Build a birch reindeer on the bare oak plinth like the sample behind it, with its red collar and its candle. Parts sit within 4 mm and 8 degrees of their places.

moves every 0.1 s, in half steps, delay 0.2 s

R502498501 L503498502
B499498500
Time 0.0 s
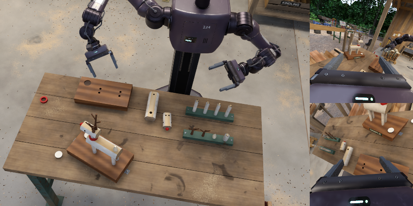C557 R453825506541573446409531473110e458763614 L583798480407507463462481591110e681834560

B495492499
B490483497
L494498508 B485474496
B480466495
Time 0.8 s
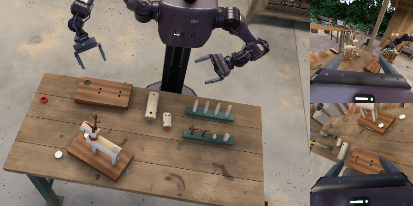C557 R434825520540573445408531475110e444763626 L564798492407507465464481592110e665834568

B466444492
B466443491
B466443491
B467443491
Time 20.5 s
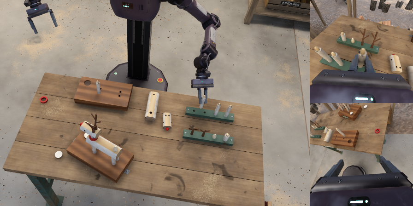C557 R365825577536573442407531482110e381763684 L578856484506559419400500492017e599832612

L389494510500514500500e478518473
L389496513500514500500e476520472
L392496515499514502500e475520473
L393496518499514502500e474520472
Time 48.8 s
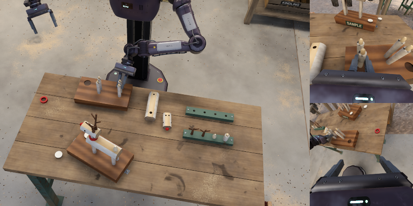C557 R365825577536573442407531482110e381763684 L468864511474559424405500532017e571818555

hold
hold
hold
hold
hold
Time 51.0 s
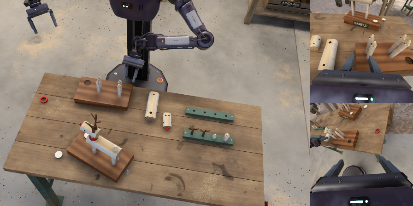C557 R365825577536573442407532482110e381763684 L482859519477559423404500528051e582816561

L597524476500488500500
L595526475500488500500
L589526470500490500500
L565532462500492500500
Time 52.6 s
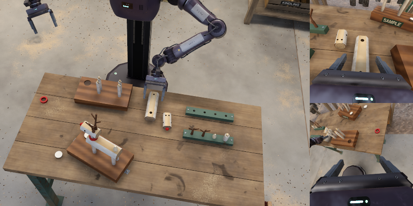C557 R365825577536573442407531482110e381763684 L515877500489559420401500514089e597798566

L500526490
L502514497
hold
hold
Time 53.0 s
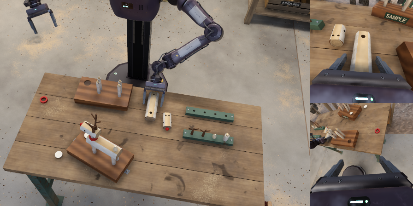C557 R365825577536573442407531482110e381763684 L514885497489559420401500514089e593802563

L502498501500500500460
hold
hold
hold
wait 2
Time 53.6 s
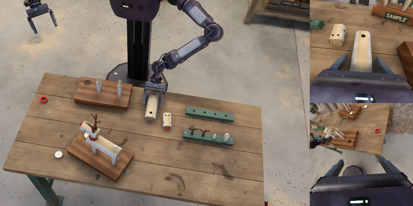C557 R365825577536573442407531482110e381763684 L514885497489559420401500514082e592802562

hold
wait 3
L502482501
L499460502
L490434503499508502500
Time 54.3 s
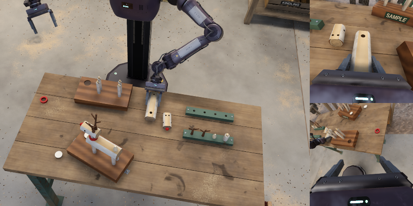C557 R365825577536573442407532482110e381763684 L514885497489559420401500514058e592802562

L481420505500518500500
L470420507498526499500
L461430511499532502500
L457436510499536502500
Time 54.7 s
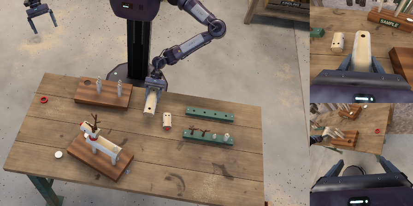C557 R365825577536573442407532482110e381763684 L512873497483559421402500520058e597797566

L458438508500538500500
L459442511500538500500
L459446511499536502500e500474500
L460448512499536502500
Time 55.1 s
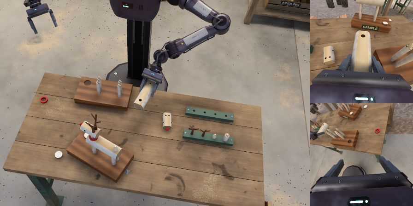C557 R365825577536573442407532482110e381763684 L503858499463559428411500546058e601792569

L460452512500536500500
L460454512500536500500
L459458514499536502500
L460462512499536502500
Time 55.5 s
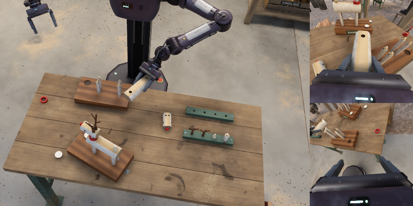C557 R365825577536573442407532482110e381763684 L493847501445559441427500569058e601786569

L462468514500538500500
L462470514500536500500
L463476515499536502500
L463482515499536502500
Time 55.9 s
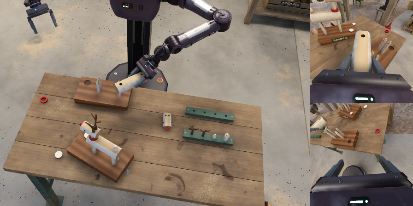C557 R365825577536573442407531482110e381763684 L484840503430559460450500586058e599784566

L463488515499536502500
L463494515499536502500
L463498515500536500500e461488465
L461504515500534500500
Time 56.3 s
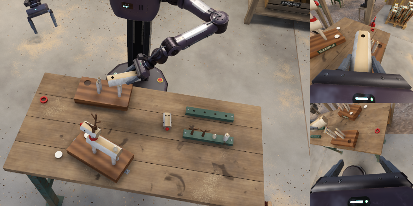C557 R365825577536573442407531482110e381763684 L475836506421559480476500597058e593782560

L455508516499532502500
L451516518500528500500
L449518517500524500500
L459518511499516502500
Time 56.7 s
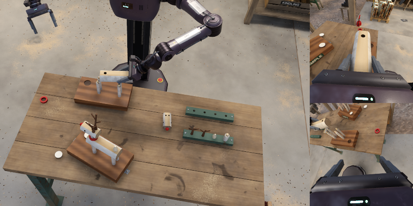C557 R365825577536573442407531482110e381763684 L466837509419559502502500600058e584781552

L474514508
L489506504
L499498504500500500500
L503496502
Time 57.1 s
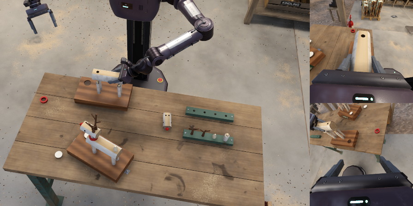C557 R365825577536573442407532482110e381763684 L456842511420559512515500599058e574782547

hold
hold
hold
L503510502
L505520504
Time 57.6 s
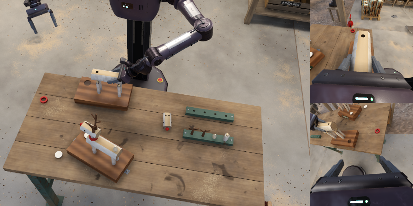C557 R365825577536573442407532482110e381763684 L456842511420559512515500599058e574782547

L504524501
L503520500
L503518502
L502516504500500500500
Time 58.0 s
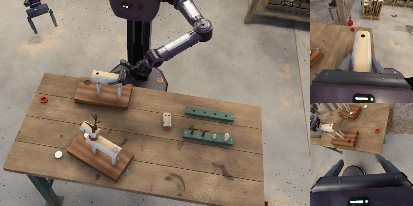C557 R365825577536573442407532482110e381763684 L456846511420559512515500599058e573784546

L503508502
hold
hold
hold
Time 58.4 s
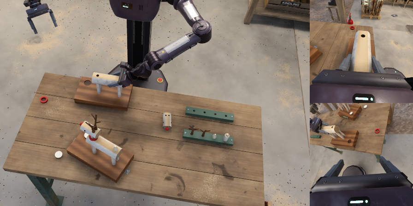C557 R365825577536573442407532482110e381763684 L456849512420559512515500599058e573786546

L502500501500500500517
hold
hold
hold
hold
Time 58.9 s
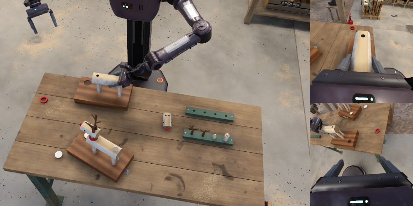C557 R365825577536573442407531482110e381763684 L456849511420559512515500599068e572786546

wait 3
L517488501
L535474497
L555462491500498500500
L567458488500496500474
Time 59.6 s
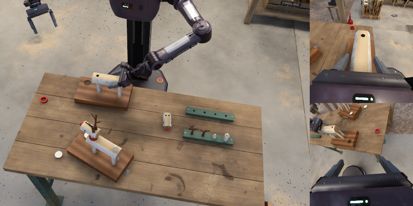C557 R365825577536573442407532482110e381763684 L457849511420559512515500599075e573785547

L581460484500492500500
L588468477500486500500
L593482468500478503500
L596494463500472503500e561498549
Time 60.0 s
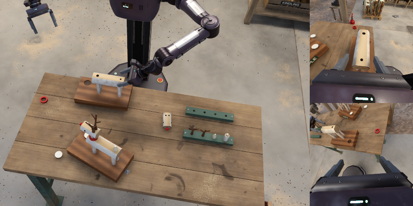C557 R365825577536573442407532482110e381763684 L471841508420559509511500599075e584781553

L596506460500468503500
L593514458500466503500
L593520458500464503500
L593518458499462502500
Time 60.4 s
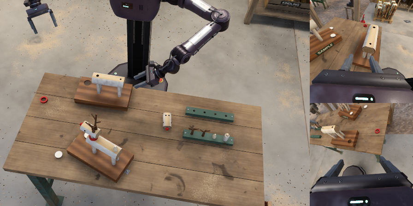C557 R365825577536573442407531482110e381763684 L492839501419558493491500600049e597781564

L594516456499462502500
L596516458499462502500
L596518458499462502500
L595518459499464502500
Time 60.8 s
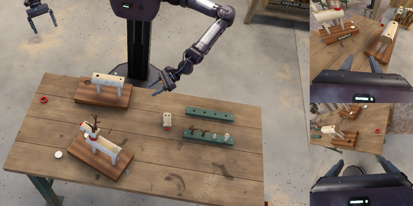C557 R365825577536573442407531482110e381763684 L512843491423556470463500593049e606784575

L595518459499464502500
L596518458499462502500
L597518459499462502500
L596516460497462500500
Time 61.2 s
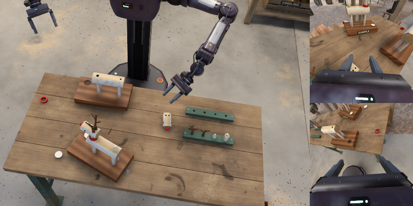C557 R365825577536573442407531482110e381763684 L533847482434555449439500579049e610785584

L596516460497462500500
L598516462499464502500
L598516462499464502500
L598518462497462500500e499500494
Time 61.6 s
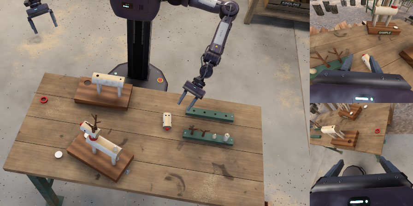C557 R365825577536573442407531482110e381763684 L555851472451554432419500558049e612786588

L596518463497462500500e496500489
L598514462497462500500e494504485
L599518463497462500500e490508480
L598518464497462500500e488508476
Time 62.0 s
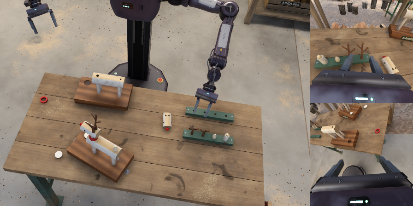C557 R365825577536573442407531482110e381763684 L577855464472553420406499533049e612787587

L597520466498462499500
L593524468498464499500
L575538475497472500500
L553552483498480499500
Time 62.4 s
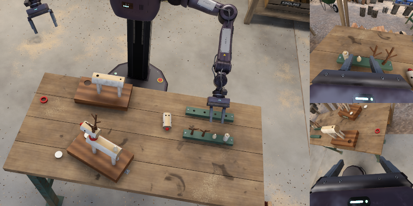C557 R365825577536573442407531482110e381763684 L599860456496552414400500505049e609789582

L528548494498488499500
L508532499
L500516503
hold
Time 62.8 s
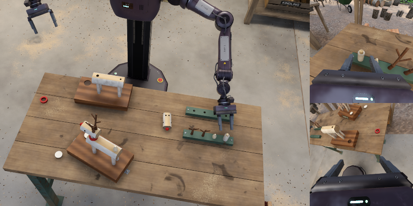C557 R365825577536573442407531482110e381763684 L611870451509550414401500489049e605794575

hold
L500498503
hold
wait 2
L499496502
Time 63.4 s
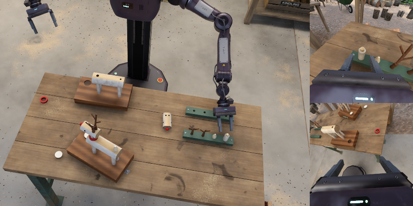C557 R365825577536573442407531482110e381763684 L611872451510550414401500488049e604795575

hold
L499498502
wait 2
L500504490
L501510478
L502516468
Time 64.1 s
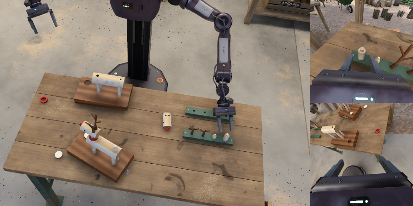C557 R365825577536573442407531482110e381763684 L611872451510550414401500488049e604795575

L502518464
L502516471
L502510481
hold
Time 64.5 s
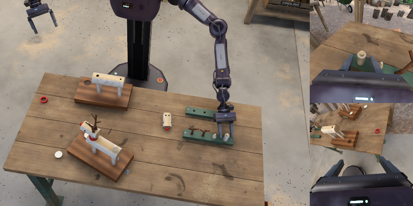C557 R365825577536573442407531482110e381763684 L612876443510550414401500489049e598800568

hold
hold
L500498503501500498466
hold
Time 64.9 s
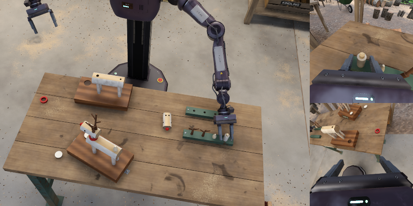C557 R365825577536573442407531482110e381763684 L612877442510550414401500488049e595802565

hold
L499498502
hold
hold
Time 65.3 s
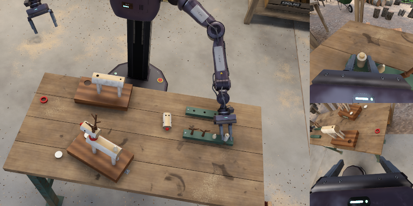C557 R365825577536573442407531482110e381763684 L612877442510551414401500488026e595802565

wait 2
L499480502497500500490
L498458503
L494434505500502500500
L481424511
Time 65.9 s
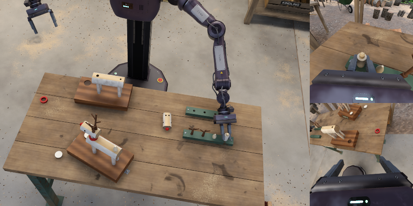C557 R365825577536573442407531482110e381763684 L612875442510550414401500488023e596801566

L455428523500508500500
L428442535500512500500e534464538
L414450540500514500500e528468536
L407456542500516500500
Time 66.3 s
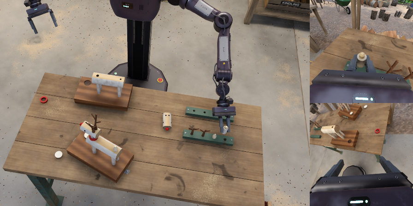C557 R365825577536573442407531482110e381763684 L605860445507550414400500493023e603792572

L404460542500516500500
L404462542502516501500
L403460544502518501500
L405462545500516500500
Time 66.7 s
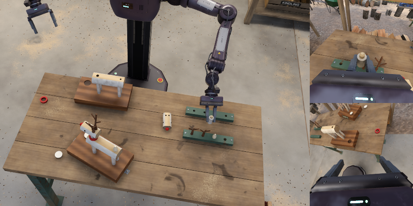C557 R365825577536573442407531482110e381763684 L584851454497550413400501504023e608787580

L406464544499516502500
L405466545499516502500
L405468545500516500500
L402468546500516500500
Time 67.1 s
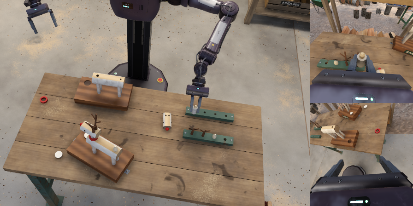C557 R365825577536573442407531482110e381763684 L563842463486550415401500516023e611785585

L402470546500518500500e497490488
L402472546500518500500
L403472547500516500500
L403474547500516500500
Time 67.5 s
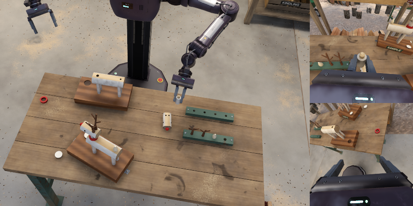C557 R365825577536573442407531482110e381763684 L541836473475550417404501529023e611784585

L402476546500516500500
L403478547500516500500
L402480548502518501500e476490459
L402480548502518501500e471484452
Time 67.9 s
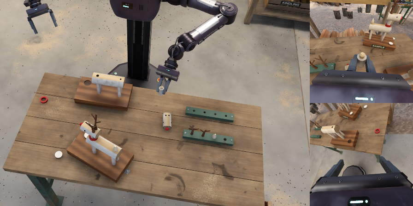C557 R365825577536573442407531482110e381763684 L519831483466550421408501540023e608783579

L402482548500516500500
L402486548500516500500
L401486550500518500500
L401488550500518500500
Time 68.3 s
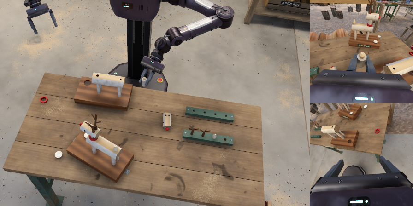C557 R365825577536573442407531482110e381763684 L497827493456551426414500551023e602781569

L402490548499516502500e440492446
L402492548500516503500e434488444
L402492548500518500500
L401494550500518500500
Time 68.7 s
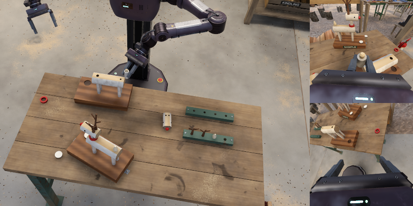C557 R365825577536573442407531482110e381763684 L474825503446550432422500562023e590779557

L402498548500516500500
L405502541500514500500
L416514524500512500500e425506473
L429522504499510502500e439508481
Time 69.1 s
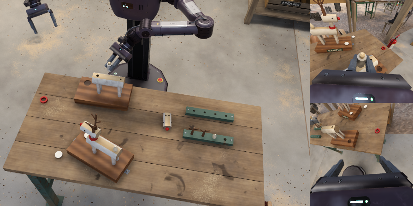C557 R365825577536573442407531482110e381763684 L451824513438550440430500572023e573778547

L452522491
L477516487
L493508492
hold
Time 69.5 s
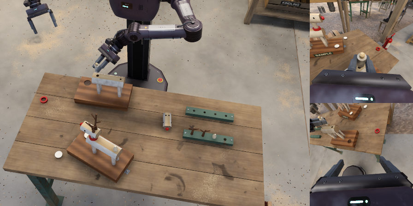C557 R365825577536573442407532482110e381763684 L437829513435550443434500575023e560780542

hold
hold
hold
hold
L504498501
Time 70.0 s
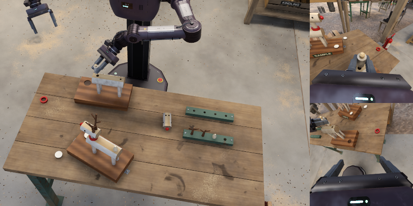C557 R365825577536573442407532482110e381763684 L436830512435550443434500575023e558781541

hold
hold
L503498502
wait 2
L504510501502500501500
L507522500503500500500
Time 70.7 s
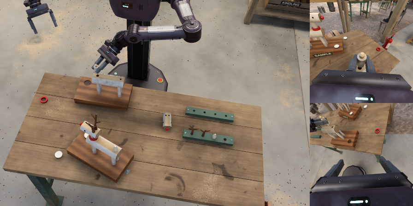C557 R365825577536573442407532482110e381763684 L437830512435550443434500575023e559781542

L507524500
L504522501
L502522501
L502518501
